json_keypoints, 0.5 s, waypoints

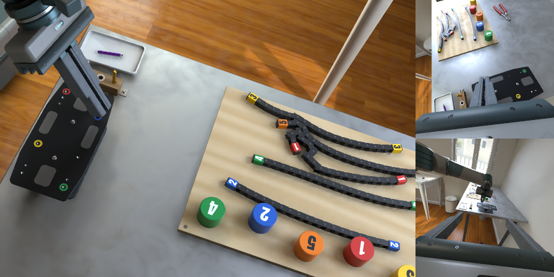R 596 -64 242, 65 70 -30, 75 -65 12, 128. L 903 296 81, 40 41 -82, 71 -70 -1, 4. Camera 1411 152 839, -45 32 -83, 31 93 19
{"right": {"points": [518.2, -147.8, 278.5, 540.9, -16.1, 233.8, 651.9, -112.5, 251.1]}, "left": {"points": [855.6, 246.9, 179.1, 912.0, 287.7, 80.6, 894.7, 304.8, 80.8]}}

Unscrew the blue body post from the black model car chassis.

{"right": {"points": [517.9, -148.0, 278.5, 540.7, -16.2, 233.9, 651.7, -112.6, 251.3]}, "left": {"points": [861.0, 241.4, 183.1, 911.8, 289.4, 85.0, 895.9, 302.0, 85.0]}}
